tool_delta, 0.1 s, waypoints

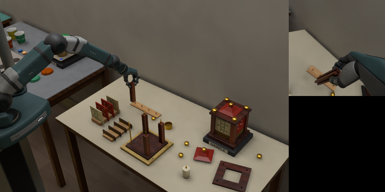R -148 1162 1717, 4 100 -3, 73 -1 69, 20, tips 15 30 124, 24 65 125, 7 65 125. Base. Camera 1361, -4 59 81, 100 7 0

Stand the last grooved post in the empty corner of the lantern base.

R477481489500500503496t500503499i500499499m500500499 B500500500
